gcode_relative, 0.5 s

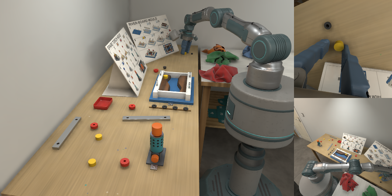R 404 -703 14, 16 -1 -99, 59 80 9, 39. Base. Camera 445 1122 598, 11 -87 -48, -99 -13 0

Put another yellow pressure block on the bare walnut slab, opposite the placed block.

G91 G1 X0.1 Y0.0 Z0.6 A0.0 B0.0 C0.0 S0.0
